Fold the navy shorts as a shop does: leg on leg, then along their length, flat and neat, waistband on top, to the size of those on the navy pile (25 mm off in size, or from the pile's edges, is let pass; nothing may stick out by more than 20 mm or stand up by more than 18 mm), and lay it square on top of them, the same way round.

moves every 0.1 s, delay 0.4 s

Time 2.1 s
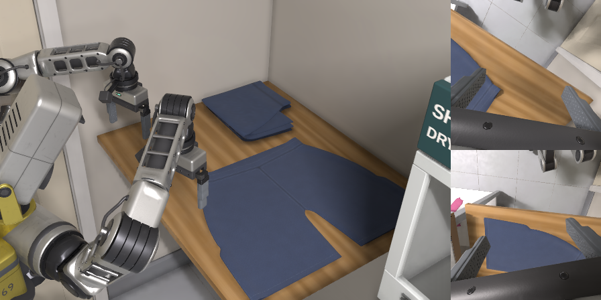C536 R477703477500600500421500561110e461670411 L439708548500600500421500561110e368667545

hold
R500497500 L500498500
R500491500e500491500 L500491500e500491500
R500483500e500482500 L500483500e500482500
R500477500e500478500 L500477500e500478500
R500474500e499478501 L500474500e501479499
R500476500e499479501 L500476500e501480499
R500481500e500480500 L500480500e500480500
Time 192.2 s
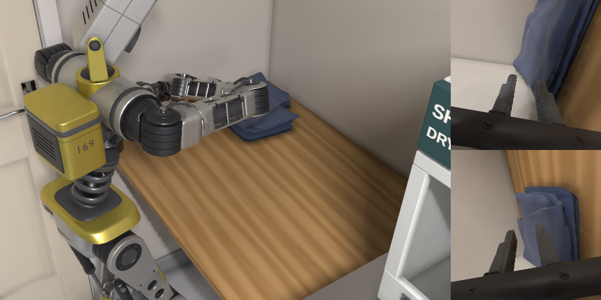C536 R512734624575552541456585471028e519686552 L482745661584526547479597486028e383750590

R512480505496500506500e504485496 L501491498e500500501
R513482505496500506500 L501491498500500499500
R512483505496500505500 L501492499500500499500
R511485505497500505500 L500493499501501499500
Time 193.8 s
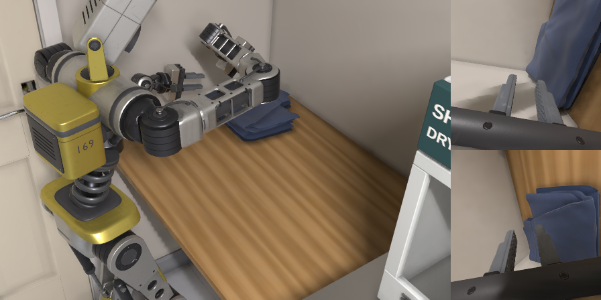C536 R526712629560574531438567460028e524672547 L484734660586521546483598488028e385750591

B500500483
R499500501 L499500501 B500500496
R499500501 B500500500
B500500498
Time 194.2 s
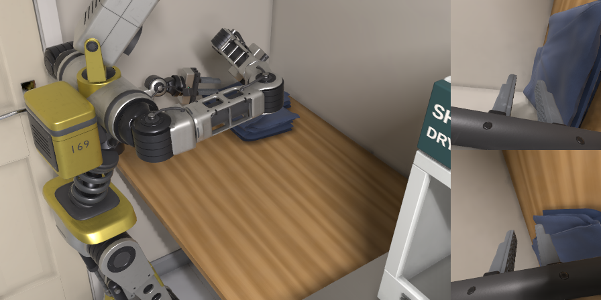C536 R537712615563574523434567468028e525672536 L499734650591521535481598491028e392750594

B500500495
B500500493
B500500492
B500500491
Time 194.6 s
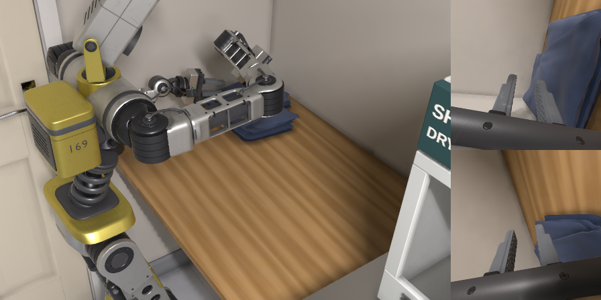C536 R538712613564574522433567469028e525672532 L501734649592521534481598491028e394750594

B500500489
B500500488
B500500487
B500500487
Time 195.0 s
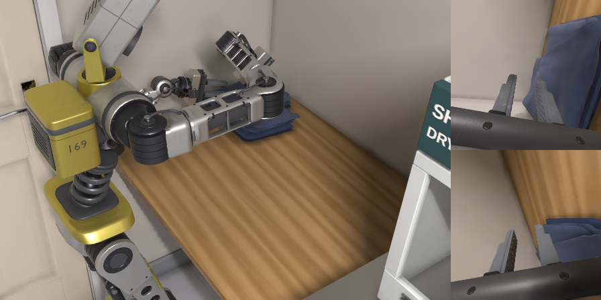C536 R539712611564574521432567470028e525672530 L503734648592521532481598491028e395750595

B500500486
B500500485
B500500484
B500500483
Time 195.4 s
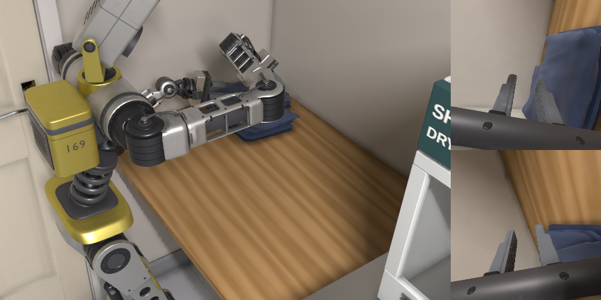C536 R543712606565574518431567473028e525672526 L508734644594521528481598492028e398750596

B500500483
B500500483
B500500483
B500500482
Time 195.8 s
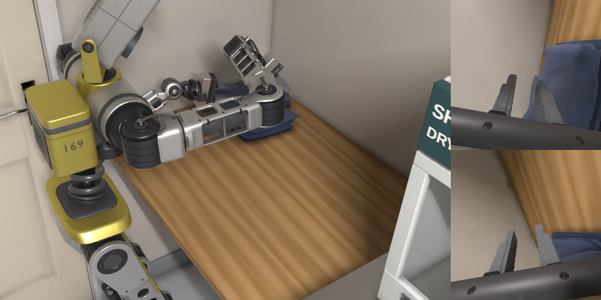C536 R546712600566574515430567476028e525672522 L513734640595521524480598493028e401750597

B500500483
B500500483
B500500484
B500500484
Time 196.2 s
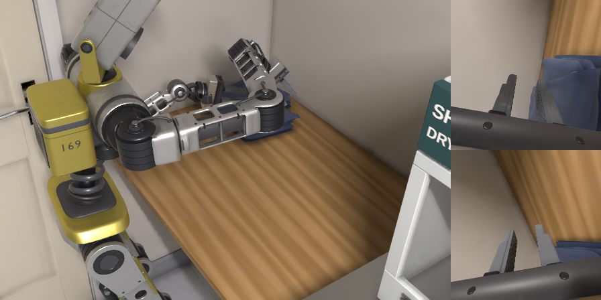C536 R549712593567574512429567480028e524672516 L518734634596521518480598494028e404750597

B500500485
B500500485
B500500486
B500500487
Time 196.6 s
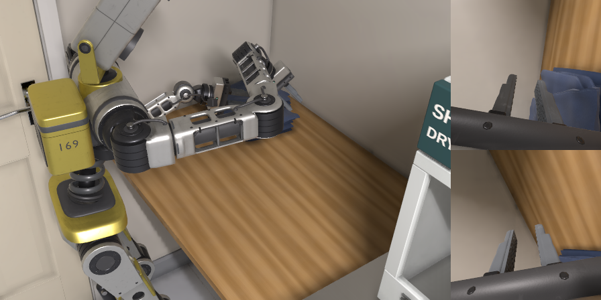C536 R552712586567574508428567484028e523672510 L524734629597521513480598495028e408750598

B500500489
B500500490
B500500491
B500500492
